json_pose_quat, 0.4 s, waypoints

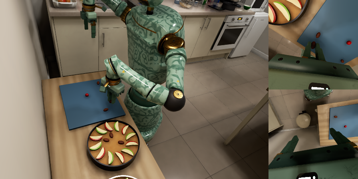R 407 -163 271, 0 0 -100, 0 100 0, 110. L 443 246 89, 0 0 -100, 37 -93 0, 16. Base. Camera 730 792 704, -46 -60 -65, -85 50 14
{"right": {"position": [0.407, -0.163, 0.271], "rotation": [0.001, 0.000, -1.000, 0.000], "gripper": 0.110}, "left": {"position": [0.443, 0.246, 0.089], "rotation": [0.002, -0.982, -0.187, 0.000], "gripper": 0.016}, "base": [0.000, 0.000, 0.000]}

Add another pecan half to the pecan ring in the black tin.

{"right": {"position": [0.407, -0.164, 0.271]}, "left": {"position": [0.477, 0.383, 0.085], "rotation": [0.005, -0.978, -0.207, 0.000], "gripper": 0.015}}
